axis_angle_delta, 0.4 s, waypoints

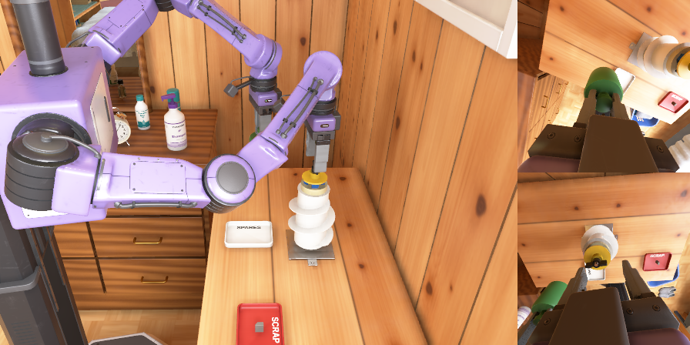R 589 -18 277, 0 0 -100, -6 -100 0, 66. L 497 156 270, 0 0 -100, 8 -100 0, 28. Camera 284 -879 795, 16 84 -52, 98 -19 0

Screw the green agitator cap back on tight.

right position: -4.4 -11.4 2.3; rotation: 0.00 0.00 1.00 44.2; gripper: 7.5
left position: 4.8 -8.0 9.4; rotation: -0.83 -0.26 -0.50 0.1; gripper: 0.0
